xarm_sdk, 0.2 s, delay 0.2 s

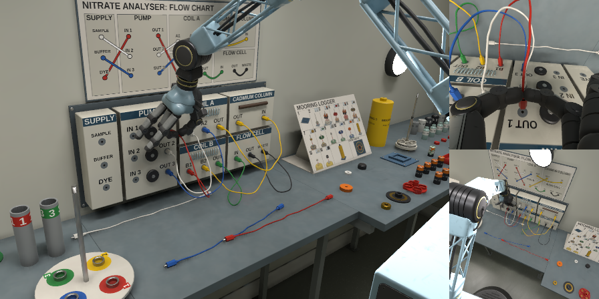R 903 51 263, 31 -2 -95, 7 100 0, 0, tips 0 -14 157, 30 115 165, 0 8 160, -30 117 163. Base. Camera 13 701 652, 67 -65 -37, -68 -73 3
arm.set_servo_cartesian([902.7, 51.2, 262.9, 180.0, 17.9, 175.9])
arm.set_gripper_position(0)
arm.move_thumb(0.0, -14.0, 157.2)
arm.move_index(30.3, 115.3, 165.0)
arm.move_middle(0.0, 8.3, 160.1)
arm.move_ring(-30.3, 117.1, 163.1)
base.move(0.0, 0.0, 0.0)

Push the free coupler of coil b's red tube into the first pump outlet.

arm.set_servo_cartesian([916.8, 50.0, 261.8, 180.3, 18.9, 176.0])
arm.set_gripper_position(2)
arm.move_thumb(0.0, -11.6, 156.0)
arm.move_index(30.3, 119.0, 161.7)
arm.move_middle(0.0, 3.6, 156.8)
arm.move_ring(-30.3, 114.6, 164.6)
base.move(0.1, 0.0, 0.0)
